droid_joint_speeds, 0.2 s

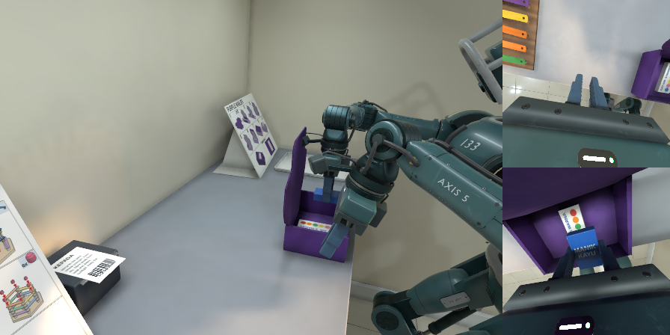R joints 95 7 -83 89 -85 98 -96, 414 46 112, -1 -1 -100, -2 -100 1, 43. L joints 126 89 -103 124 92 -93 35, 377 382 161, 32 0 -95, 0 -100 0, 15. Torso joints 254. Base. Camera 359 895 480, 29 -89 -35, -94 -33 5

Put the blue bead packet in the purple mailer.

[-0.01, -0.26, -0.02, -0.30, -0.03, -0.02, -0.23, 0.68, 0.00, 0.00, 0.00, 0.00, 0.00, 0.00, 0.00, 0.86, 0.000, 0.000, 0.000, 0.00]
